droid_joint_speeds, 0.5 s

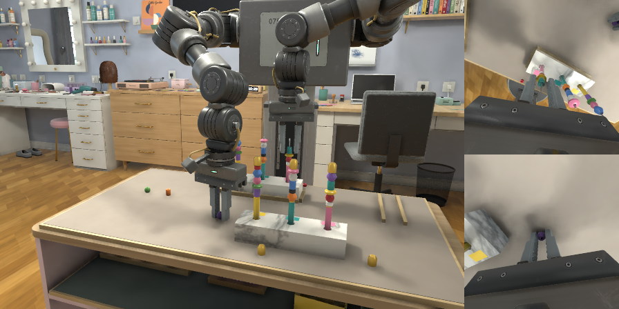R joints 87 7 -125 65 -57 11 -5, 598 -147 25, -1 0 -100, -40 -92 1, 16. L joints 100 -2 -112 104 -66 4 20, 430 2 145, 0 0 -100, 9 -100 0, 24. Torso joints 684. Base. Camera 1315 1 355, -95 -16 -25, -17 99 0

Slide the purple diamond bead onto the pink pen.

[0.07, 0.03, 0.05, 0.12, -0.06, -0.01, 0.06, 0.88, 0.05, 0.03, 0.02, -0.05, -0.01, 0.07, -0.07, 0.79, 0.000, 0.000, 0.000, 0.000]
